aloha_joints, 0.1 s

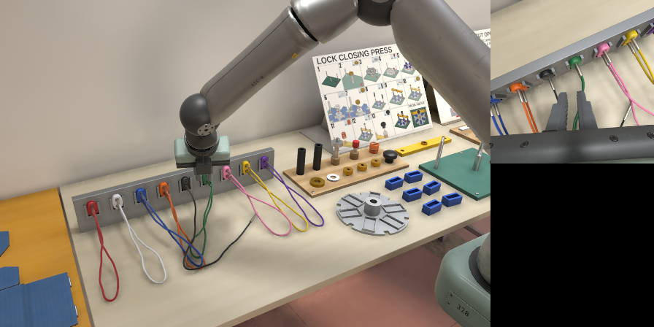R joints 62 44 18 91 121 -45 -78, 370 -541 114, -17 -47 -87, -94 34 0, 13. Torso joints 529. Camera 663 232 606, -40 -77 -49, -89 46 0
[1.086, 0.771, 0.310, 1.595, 2.118, -0.791, -1.364, 0.11, 0.529]

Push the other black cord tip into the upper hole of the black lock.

[1.049, 0.738, 0.278, 1.649, 2.170, -0.866, -1.185, 0.11, 0.529]
